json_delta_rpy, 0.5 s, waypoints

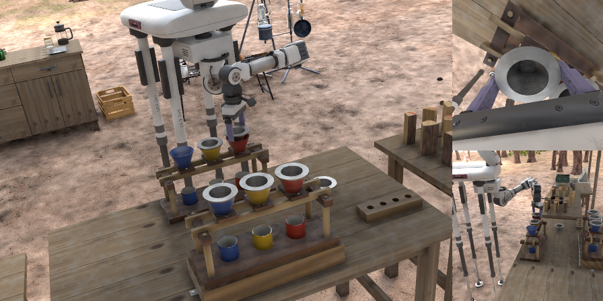R 567 -125 260, 0 0 -100, 54 -84 0, 97. Base. Camera 1988 -958 1010, -79 43 -45, 53 84 -12

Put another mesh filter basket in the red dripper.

{"arm": {"position": {"x": -0.4, "y": 0.9, "z": -9.6}, "rotation": {"roll": 0.5, "pitch": -0.2, "yaw": 0.0}, "grip": 0.83}, "base": {"forward": 0.1, "left": -0.2, "turn_left": 0.0}}
